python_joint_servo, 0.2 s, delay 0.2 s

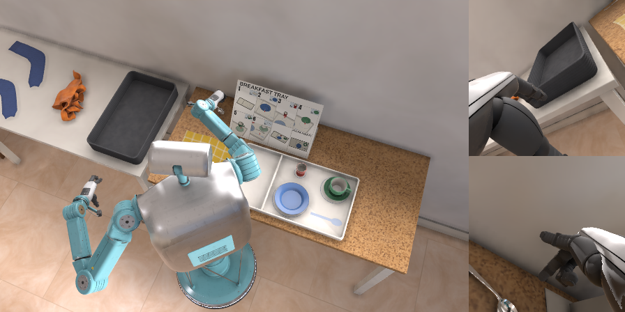R joints 41 12 -25 80 -32 -94 73, 600 -331 80, 16 -29 -94, 46 -83 33, 0, tips 51 87 90, 15 60 127, 6 44 75. L joints -35 44 40 134 74 -54 -20, 348 371 132, 23 -11 -97, -88 40 -26, 96, tips 15 12 123, 21 -106 124, 4 -106 125. Torso joints 310. Base. Camera -570 19 1847, 43 -15 -89, -39 -92 -4
right.servo_j([0.710, 0.212, -0.439, 1.404, -0.556, -1.645, 1.275])
right.gripper.move(0.000)
right.move_thumb(0.051, 0.087, 0.090)
right.move_index(0.015, 0.060, 0.127)
right.move_middle(0.006, 0.044, 0.075)
left.servo_j([-0.614, 0.763, 0.704, 2.332, 1.296, -0.945, -0.347])
left.gripper.move(0.096)
left.move_thumb(0.015, 0.012, 0.123)
left.move_index(0.021, -0.106, 0.124)
left.move_middle(0.004, -0.106, 0.125)
torso.move(0.310)
base.move(0.000, 0.000, 0.000)

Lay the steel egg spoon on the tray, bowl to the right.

right.servo_j([0.728, 0.206, -0.430, 1.391, -0.541, -1.662, 1.266])
right.move_thumb(0.031, 0.046, 0.081)
right.move_index(0.011, 0.056, 0.126)
